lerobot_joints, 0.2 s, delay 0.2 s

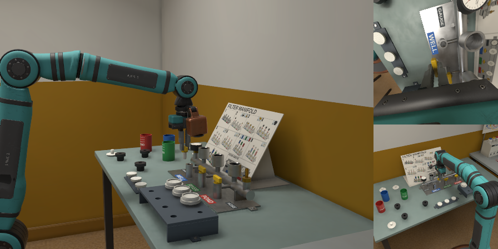R joints -2 4 97 0 78 85, 701 19 129, 0 -1 -100, 99 12 0, 11. Camera 380 -1315 439, 24 96 -16, 97 -24 0
{"j1.pos": -1.8, "j2.pos": 4.5, "j3.pos": 97.4, "j4.pos": -0.5, "j5.pos": 78.1, "j6.pos": 84.8, "grip.pos": 10}

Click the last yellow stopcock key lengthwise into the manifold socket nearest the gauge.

{"j1.pos": -5.0, "j2.pos": 7.5, "j3.pos": 96.3, "j4.pos": -0.1, "j5.pos": 75.9, "j6.pos": 87.9, "grip.pos": 1}
